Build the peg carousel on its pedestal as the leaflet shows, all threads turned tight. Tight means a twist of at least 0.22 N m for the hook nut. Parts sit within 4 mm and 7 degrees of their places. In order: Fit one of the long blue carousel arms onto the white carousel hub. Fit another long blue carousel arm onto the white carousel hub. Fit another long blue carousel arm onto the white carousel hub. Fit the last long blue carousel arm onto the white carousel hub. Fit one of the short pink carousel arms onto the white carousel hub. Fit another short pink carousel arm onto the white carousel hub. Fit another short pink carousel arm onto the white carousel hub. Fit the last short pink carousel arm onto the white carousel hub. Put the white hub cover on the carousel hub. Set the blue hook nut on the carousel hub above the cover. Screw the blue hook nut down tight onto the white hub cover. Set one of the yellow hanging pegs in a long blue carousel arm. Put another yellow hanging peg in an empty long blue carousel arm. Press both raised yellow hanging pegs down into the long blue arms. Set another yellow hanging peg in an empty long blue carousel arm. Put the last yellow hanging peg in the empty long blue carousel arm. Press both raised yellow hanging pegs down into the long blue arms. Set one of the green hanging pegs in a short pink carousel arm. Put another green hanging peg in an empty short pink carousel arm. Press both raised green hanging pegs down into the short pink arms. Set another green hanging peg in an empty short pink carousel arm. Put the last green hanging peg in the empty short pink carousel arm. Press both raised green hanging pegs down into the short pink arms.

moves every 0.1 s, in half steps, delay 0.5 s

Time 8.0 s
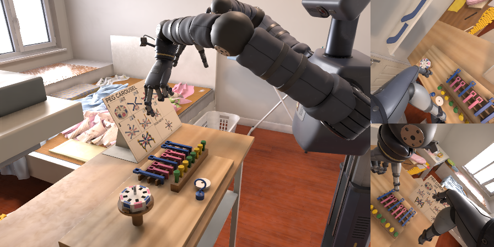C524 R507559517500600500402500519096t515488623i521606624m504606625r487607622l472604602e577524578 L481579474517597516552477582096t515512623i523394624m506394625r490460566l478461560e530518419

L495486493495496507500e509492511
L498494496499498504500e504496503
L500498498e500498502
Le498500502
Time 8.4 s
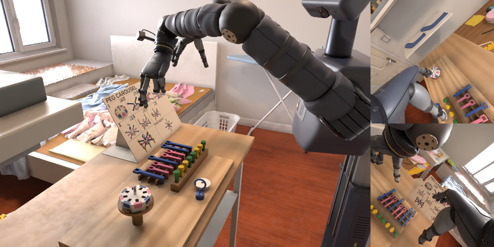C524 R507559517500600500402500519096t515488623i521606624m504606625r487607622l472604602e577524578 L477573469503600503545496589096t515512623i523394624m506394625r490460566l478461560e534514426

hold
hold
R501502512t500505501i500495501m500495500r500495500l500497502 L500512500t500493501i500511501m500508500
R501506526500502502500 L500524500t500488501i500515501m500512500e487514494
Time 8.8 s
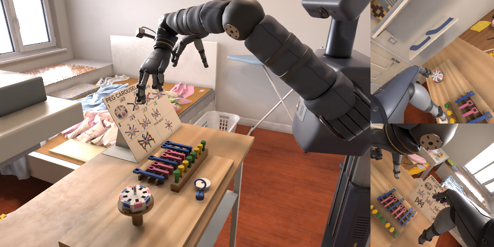C524 R507559517500600500402500519096t515488623i521606624m504606625r487607622l472604602e577524578 L476571468500600500543500590096t515512623i523394624m506394625r490460566l478461560e536513427

R501510536500504504500t500505501i500494501m500495500r500495500l500497502 L500534500t500488501i501513500m500512500e479522491
R499512542502506504500t500506500i500495500m500495500r500495500l500496502 L500542502t500488500i501511500m500512500e479524493
R500514548502506504500t500506500i500495500m500495500r500495500 L500550500t500487500i500512500m500512500e475530491
R501516554500506504500t500505500i500496500m500495500r500495500l500497501 L502558500t500487500i500512500m500512500e475534491
R502522566501508506500t500505500i500495500m500495500r500495500 L500566500t500488500i500512500m500512500
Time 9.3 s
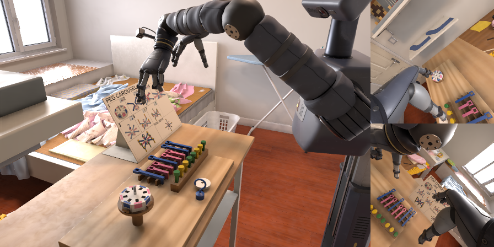C524 R507559518500600500402500520096t515491624i521602625m504604625r488604622l472603603e578525580 L476572468500600500543500590093t515508624i523402626m506399625r490460566l478461560e534514427

R502528576503508506500t500506500i500495500m500495500r500495500 L500572500498500500500t500489500i500512500m500512500e475540497
R502532578503508506500t500506500i500496500m500495500r500495500l501494503 L502576500t500490500i500512500m500512500e471548496
R502534576503508508500t500505500i500496500m500495500r500495500l501486504 L500578500t500491500m500512500
R501538574503508508500t500505500i500495500m500495500r500495500 L500576500t500490500i500506500m500505500
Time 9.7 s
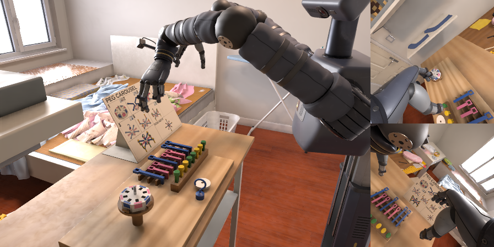C524 R507562528497600501403497524083t515498624i521595625m504597625r488597622l472598606e584529586 L476582468500600500543500590060t515492624i524418625m506415625r490460566l478461560e529520424

R501540570503508506500t500505500m500495500r500495500l500493501 L502576500t500495500m500505500e479552497
R501540554500506504500t500505500i500495500m500495500r500495500l500497500 L500576500t500496500m500504500e479556497
R501538538500504504500t500504500i500495500m500495500r500495500l500497500 L498576498t500497499i500502499m500502499
R501532526t500504500i500495500m500495500r500495500l500497500 L500576498t501488497i499506498m500505498r500500498l501500498e486554500
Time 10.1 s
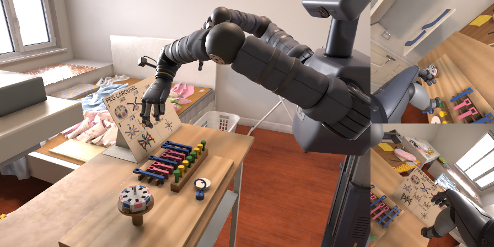C524 R507568545492600503405492530071t515505624i521590625m504591625r488591622l472594607e593537593 L476599468500600499543501590032t515478624i524433626m506430625r490460566l478461560e524530424

R501528520500502502500t500504500i500495500m500495500r500495500l500497500 L502574500t500497500i500502500m500502500r501500500l501500500e486560502
R501524512t500504500i500495500m500495500r500495500l500497500 L500566500t501493498i499503499m500505499r500500499l501500499
R501520506t500504500i500495500m500495500r500495500l500497500 L500556500t499505501i500497501m500498501r500500501l500500501e494544499
R500512502t500504500i500495500m500495500r500495500l500497500 L500544500r500500501e494544497
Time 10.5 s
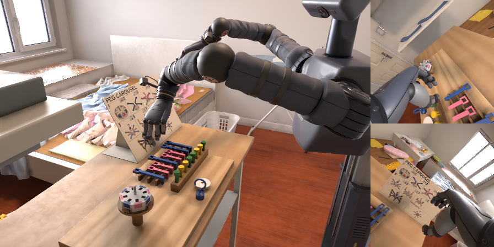C524 R507577559488599504407488534059t515511624i521584625m504585625r488585622l473582610e600545598 L476616468500600499543501590019t515471625i524437625m506437625r490460566l478461560e520541424

Rt500504500i500495500m500495500r500495500l500497500 L500536498
Rt500504500i500495500m500495500r500495500l500497500 L500526498t500502501
Rt500504500i500495500m500495500r500495500l500497500 L502516500
Rt500504500i500495500m500495500r500495500l500496500 L502508502
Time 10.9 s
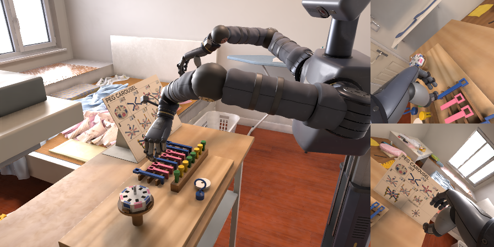C524 R507583563487599504407486535048t515515624i521577625m504578625r488578622l473578610e602548599 L476631468500600499543501590007t516464623i523441624m506441624r490460565l479461559e518553425

Rt500504500i500494500m500495500r500495500l500496500 L500502500
Rt500504500i500494500m500495500r500495500l500496500
Rt500504500i500494500m500495500r500495500l500495500
Rt500504500i500494500m500495500r500495500l500495500
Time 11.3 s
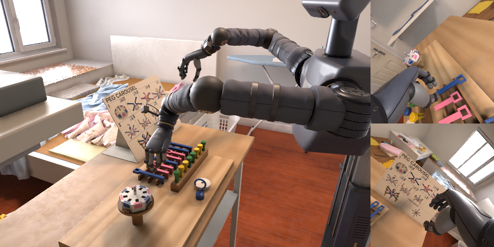C524 R507584563487599504407486535035t515520624i521570626m504571625r488571622l473574610e602548599 L476639468500600499543501590016t515469624i523438625m506438625r490460566l479461560e517558425

Rt500505500i500494500m500495500r500495500l500494500
Rt500505500i500494500m500495500r500495500l500494500
Rt500505500i500494500m500495500r500495500l500494500
Rt500505500i500494500m500495500r500495500l500494500
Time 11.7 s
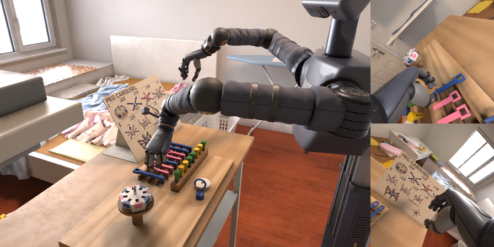C524 R507584563487599504407486535024t515525624i521563626m504565625r488565622l472569610e602548599 L476639468500600499543501590016t515469624i523438625m506438625r490460566l479461560e517558425

Rt499505500i500494500m500495500r500495500l500494500
Rt499505500m500495500r500495500l500494499
Rt500505500m500495500r500496500 L500502500
Rt500505500r500497500 L496512500
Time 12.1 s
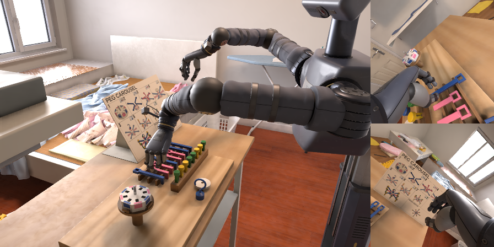C524 R507584563487599504407486535013t516530624i521557626m504559625r488559622l472562610e602548599 L476639468500600499543501590016t515469624i523438625m506438625r490460566l479461560e517558425

Rt500506500 L494524501
Rt500502499 L496528500
Rt501505498i500499499m500499499 L498526500e498526500
L500518500e500526496
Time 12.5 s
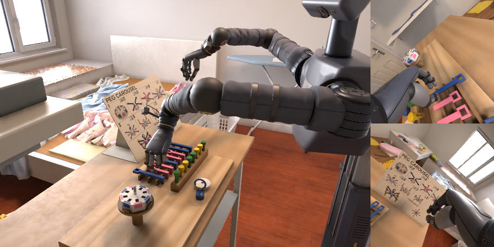C524 R507584563487599504407486535000t515536625i521549625m504553626r488553622l472554609e602548599 L476639468500600499543501590016t515469624i523438625m506438625r490460566l479461560e517558425

Rt501506498 L500510498e499518494
Rt501506499 L500504498
hold
hold
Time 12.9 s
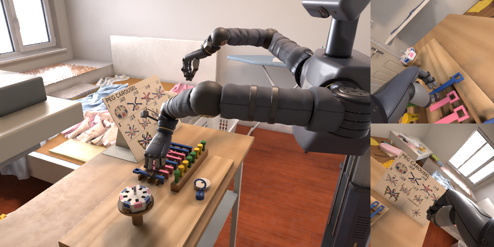C524 R507584563487599504407486535000t515539624i521549625m504550625r488551622l472553609e602548599 L475645468500600499543501590016t515469624i523438625m506438625r490460566l479461560e517563426

Rt501505498
Rt501504498
hold
Lt500495500i500504500m500504500
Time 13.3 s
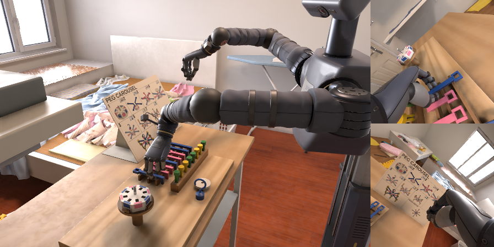C524 R507584563487599504407486535000t514539625i521548625m504550625r488551622l472553609e602548599 L475646468500600499543501590016t515469624i523438625m506438625r490460566l479461560e517566425

Lt500494500m500505500
Ri501501500 Li500505500m500505500
Lt500499500i501500500
Lt501494498i500502499m500502499
Ri500501500 Lt501489496i499504498m500504498r500500498l500500497
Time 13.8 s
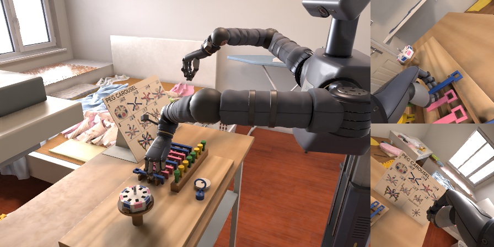C524 R507584563487599504407486535000t514539624i521548625m504550625r488551622l472553609e602548599 L475646468500600499543501590016t515469624i523438625m506438625r490460566l479461560e517566425

L500498500t501486495i498507498m500505497r500500497l501500497
L500484500r500500497
L500468498m500506497r500500497l501499498
L497450490r500500497l501500498
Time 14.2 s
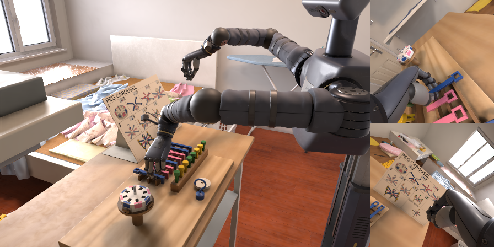C524 R507584563487599504407486535000t514539624i521548625m504550625r488551622l472553609e602548599 L475646468500600499543501590010t515466625i524441626m506442626r490460566l479461560e517565425

Rt500504499 L491436479502500498500r500500497l500500498
Ri500502500 L479428458501500496500r500500497l500500498
L468430439500500496500e499452446
L461438426499500494500r500499497l500499498e503454441
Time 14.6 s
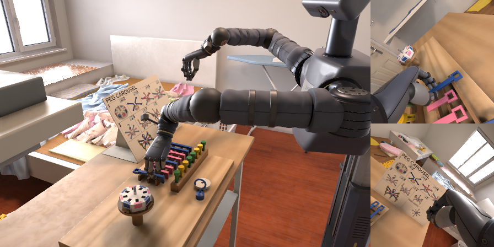C524 R507584563487599504407486535000t514539624i521548625m504550625r488551622l472553609e602548599 L475644468500600499543501590007t515464624i523441626m506442625r490460563l479461557e517564424

L458448419501500494500
L455456415501500494500
L455464413499500494500i499507497r499499499l500499499
L452472409499500494500
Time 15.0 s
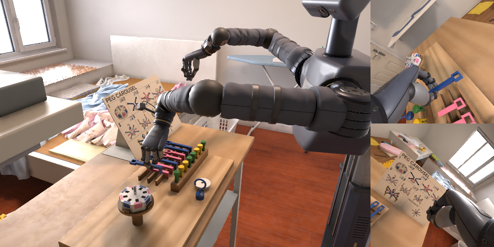C524 R507584563487599504407486535000t514539624i521548625m504550625r488551622l472553609e602548599 L471628459501600500543500590007t515464624i523442626m506442625r490460559l479460554e516554415

L453480411501500494500e507492457
L463496428r500498499e504498469
L473510449500500498500e500510482
L487518473e499514490
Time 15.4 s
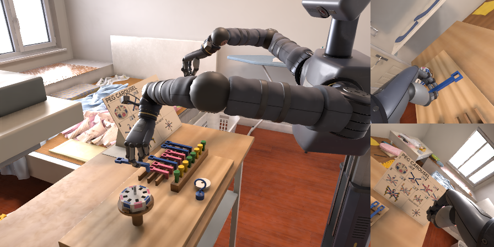C524 R507584563487599504407486535000t514539624i521548625m504550625r488551622l472553609e602548599 L461618441507600500543497590007t515464624i523442626m506442625r490459557l479459552e517549402

L495520493e498508500
L500512502
hold
hold
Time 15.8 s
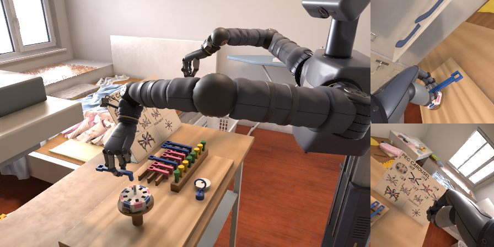C524 R507584563487599504407486535000t514539624i521548625m504550625r488551622l472553609e602548599 L454616426510599501543495590007t515464624i523442625m507442625r490458556l478458551e518549394

hold
hold
hold
L500500500
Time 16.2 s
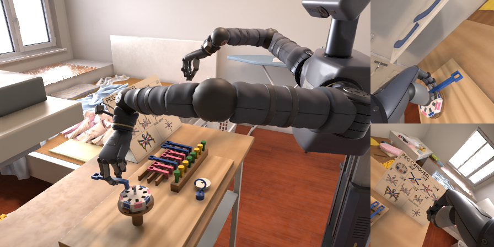C524 R507584563487599504407486535000t514539624i521548625m504550625r488551622l472553609e602548599 L453619424510599501543495590007t515464624i523442625m507442625r490457556l478458551e518550394

hold
Ri501502500
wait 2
Ri500502500 L500506500500500502500
Ri500502500 L500510500500500504500
Ri500502500 L500510500
L500508500
L498504500
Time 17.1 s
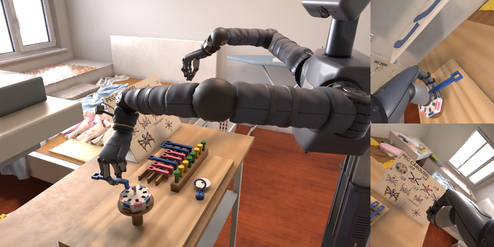C524 R507584563487599504407486535000t514539624i522548625m504550625r488551622l472553609e602548599 L453619424510599501543495590007t515464624i523442625m507442625r490457556l478458551e518550394

L496502499
L502502500497500508500
L508506503494500517500
L508512503496500517500
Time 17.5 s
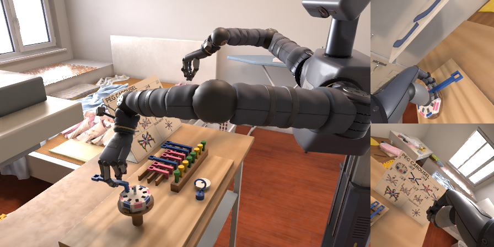C524 R507584563487599504407486535000t514539624i521548625m504550625r488551622l472553609e602548599 L452621424508600501543495590007t515464624i523442625m507442625r490457556l478458551e518551394

L506518501498500512500
L504516500
L500510500
L500504500
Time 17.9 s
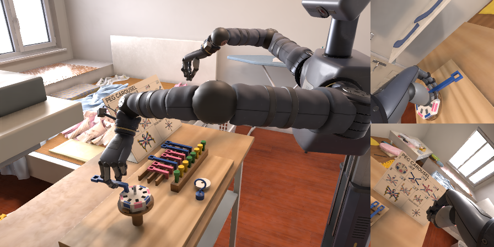C524 R507584563487599504407486535000t514539624i521548625m504550625r488551622l472553609e602548599 L453623424501600498543501590007t515464624i523442625m506442625r490457556l478458551e518551393

hold
hold
Rt500503498
Lt501491498i500505499m499505498
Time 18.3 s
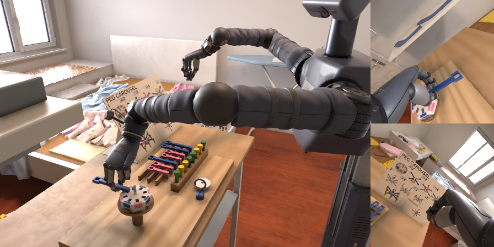C524 R507584563487599504407486535000t514539624i521548625m504550625r488551622l472553609e602548599 L453625424497600497543504590007t515464624i523442625m507442625r490457556l478458551e518552392

L500500500t500497499i500502499m500502499
Lt500501500i500499500m500499500
Lt500502500i499498500m500498500
Rt501504499 Lt500502500i500497500m500497500
Li500498500
Lr500501502l500501501
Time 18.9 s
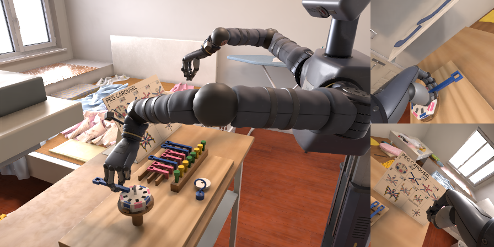C524 R507584563487599504407486535000t514539623i521548625m504550625r488551622l472553609e602548599 L453626424497600498543504590008t515465624i524442625m506442625r490457556l478458551e518552392

Lt500501500m500499500r500502504
L500496500r500501503l501502505
L500482500i500499500r500501506l500500504
L503468506l500501503
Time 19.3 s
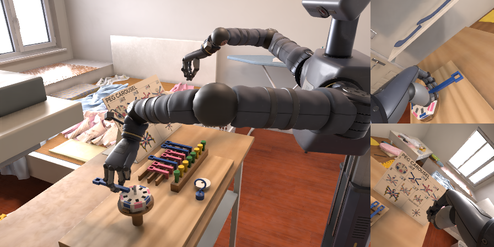C524 R507584563487599504407486535000t514539623i521548625m504550625r488551622l472553609e602548599 L453626424497600498543504590013t515467624i523439625m506439625r490457556l478458551e518552392

L516466528r500500503l500500502
L529472555r500500502e498480531
L540484582r500500502l501500502e496486547
Ri500502500 L548498597500500498500e493498559
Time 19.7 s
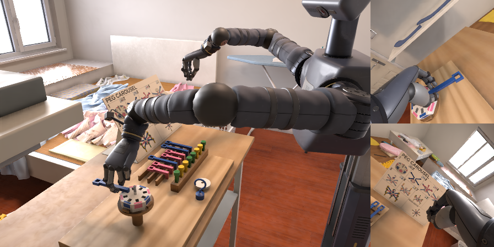C524 R507584563487599504407486535000t514539623i521548625m504550625r488551622l472553609e602548599 L453625424497600498543504590015t515468624i524439625m506438625r490459560l478460555e518552392

L551508602e494506567
L551512600502500498500r500501501l500500501e497510569
L551518598e499514575
L551522598502500498500e502518580
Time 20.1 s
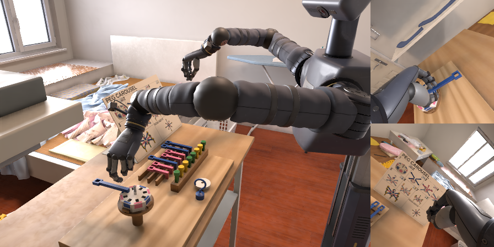C524 R507584563487599505407486535000t514539623i521548625m504550625r488551622l472553609e602548599 L457618433497600498543504590015t515468624i524438625m506438625r490459564l478460557e518548398

L551526600e506526582
L549530599e512528581
L548540595502500498500e514550579
L545544589e514574567
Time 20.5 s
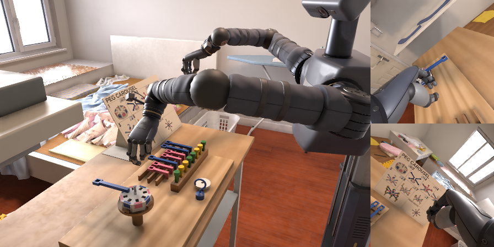C524 R507584563487599504407486535000t514539623i521548625m504550625r488551622l472553609e602548599 L470621458498600498543503590015t515468624i524438625m506438625r490460566l479461559e517550414

L537548568e517582554
L524548545e518568534
L511538523e512548519
L505526507e507528505
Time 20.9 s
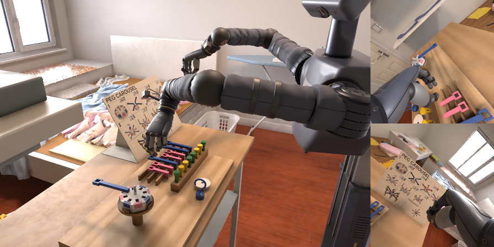C524 R507584563487599504407486535000t514539623i521548625m504550625r488551622l472553609e602548599 L479626477499600499543502590015t515468624i524438625m506438625r490460566l478461559e519558432

L502514500e502514498
hold
hold
hold
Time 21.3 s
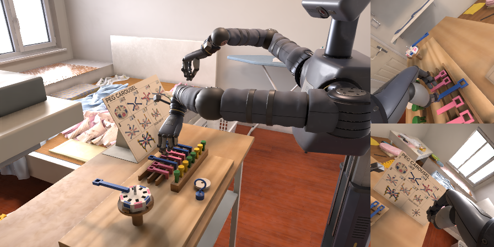C524 R507584563487599504407486535000t514539623i521548625m504550625r488551622l472553609e602548599 L486637491500600499543501590015t515468624i524438625m506438625r490460566l478461559e522572441

hold
L500520498e504520498
L500538498e508538497
L500536498
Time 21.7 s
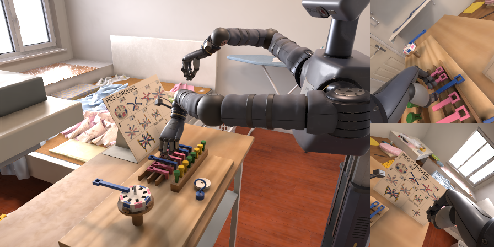C524 R507584563487599504407486535000t514539623i521548625m504550625r488551622l472553609e602548599 L486639492500600499543501590015t515468624i524438625m506438625r490460566l478461559e522574441

L500522500
L500510500
hold
L500502500502500500500
hold
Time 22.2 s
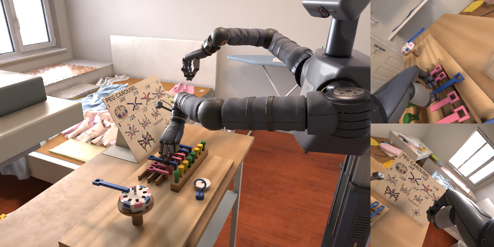C524 R507584563487599504407486535000t514539623i521548625m504550625r488551622l472553609e602548599 L486644491500600499543501590015t515468624i524438625m506438625r490460566l478461559e523580441

hold
Lt500496500i500504500m500503501
Lt500495500m500504500
Lt500495500i500505500m500504500
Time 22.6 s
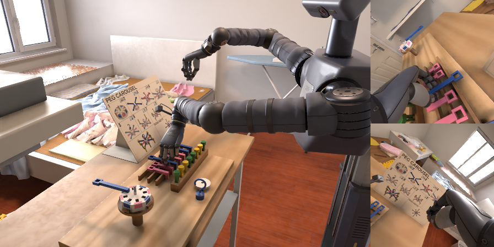C524 R507584563487599504407486535000t514539623i521548625m504550625r488551622l472553609e602548599 L486646491500600499543501590015t515468624i524438625m506438625r490460566l478461559e524580441

L500502500t500500499i500505500m500501500
Lt501495498i500502499m500502499
Lt501489496i499503498m500504498r500500498l501500498
L500498500t502485496i499504498m500505498r500500497
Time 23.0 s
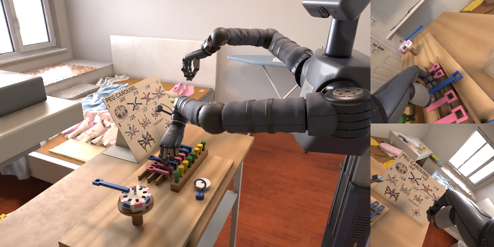C524 R507584563487599504407486535000t514539623i521548625m504550625r488551622l472553609e602548599 L486646491500600500543501590010t515466625i524440625m506440625r490460566l478461559e524580441

L500482500r500500497l501500497
L497462494500504500500t501488496i499506498r500500497
L495446476498516500500m499506497r500500497l500500498
L491436457498532498500r500500497l500500498
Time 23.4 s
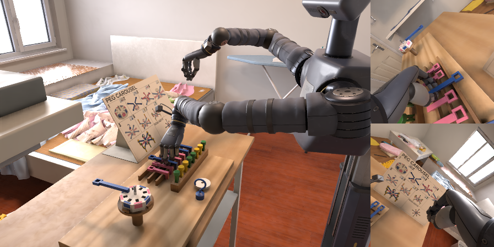C524 R507584563487599504407486535000t514539623i521548625m504550625r488551622l472553609e602548599 L486646491500600500543500590009t515466624i524442625m506442625r490460566l479461559e524580441

L484434436498548498500e465444398
L480438418496560499500r500500497l500499498e470440377
L479446410496566497500e481444365
L481452412495568495500r500499498l500499498e497448363
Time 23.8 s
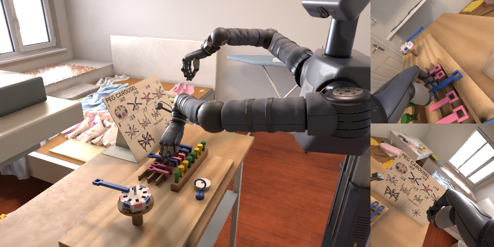C524 R507584563487599504407486535000t514539623i521548625m504550625r488551622l472553609e602548599 L486639489500600499548501588007t515464624i524441625m507441625r490460562l479460556e521576437

L483460413495568495500
L481464414496566497500
L479468414495566495500r499499499l500499499
L479472412495566495500e547482373
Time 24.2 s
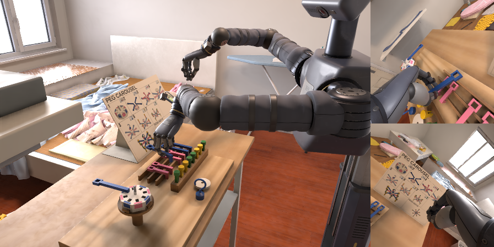C524 R507584563487599504407486535000t514539623i521548625m504550625r488551622l472553609e602548599 L482625473500600497580502560007t515464624i524441625m506442625r490460559l479460553e515564411

L481478412497568494500e556486382
L481486416497566492500r500499499
L483504432497554494500
L486518449498538496500
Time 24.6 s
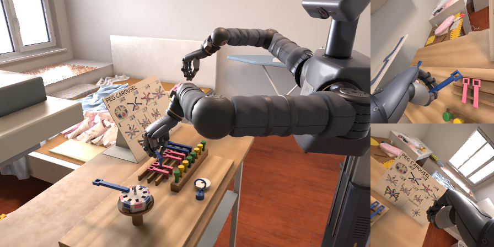C524 R507584563487599504407486535000t514539623i521548625m504550625r488551622l472553609e602548599 L478617453501600493599500513007t515464624i524441625m506442625r490459558l478459552e521557381

L493526473498520498500r500498499
L499524492
hold
L500504502500500500500
